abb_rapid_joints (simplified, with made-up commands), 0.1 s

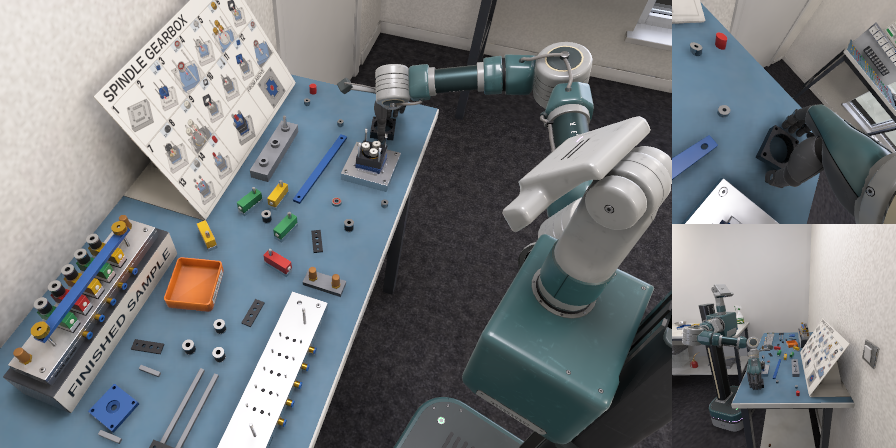R joints 111 63 -122 94 -118 79 -82, 571 -422 22, -1 2 -100, 46 -89 -2, 75, tips 15 2 124, 21 92 126, 4 91 126, -13 92 122, -28 92 108. Torso joints 600. Base. Camera 86 461 915, 35 -50 -79, -81 -58 0
MoveAbsJ [110.9,63.0,-121.6,93.7,-118.3,79.2,-82.1], v10, fine, tool0;
g_MoveTo 74.7;
Set_thumb [14.8,1.8,124.4];
Set_index [20.8,91.7,125.8];
Set_middle [3.8,91.4,125.5];
Set_ring [-12.7,91.9,121.9];
Set_little [-27.6,91.9,108.3];
Set_torso [600.4];
Set_base [0.0,0.0,0.0];

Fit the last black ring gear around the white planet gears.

g_MoveTo 62.9;
Set_thumb [14.8,9.8,124.4];
Set_index [20.8,85.7,125.8];
Set_middle [3.8,83.4,125.5];
Set_ring [-12.7,83.9,121.9];
Set_little [-27.6,82.9,109.3];
